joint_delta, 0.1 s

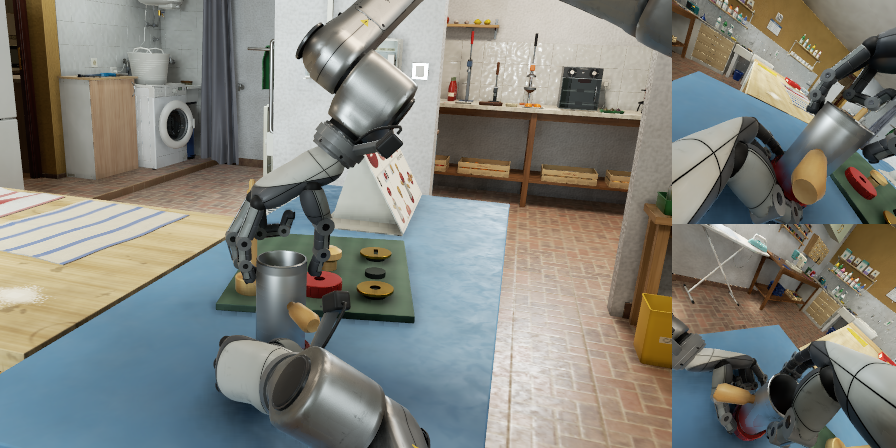R joints 105 58 -114 112 -119 36 -108, 588 -138 131, 0 0 -100, 93 37 0, 62, tips 12 13 134, 26 92 136, 7 90 136, -11 43 71. L joints 30 23 -61 97 0 -24 117, 591 -122 26, -2 -92 -39, -100 1 4, 45, tips 12 -8 134, 16 -91 136, 7 -48 67, -11 -47 60. Torso joints 779. Base. Camera 395 512 381, 19 -94 -27, -98 -21 4

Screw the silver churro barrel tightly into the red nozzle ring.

R500500500500500500500491t501506500i500493499m500499499r500500500 L501500500500501500500485t501476498i502522497m500500500r500501500 B500500500
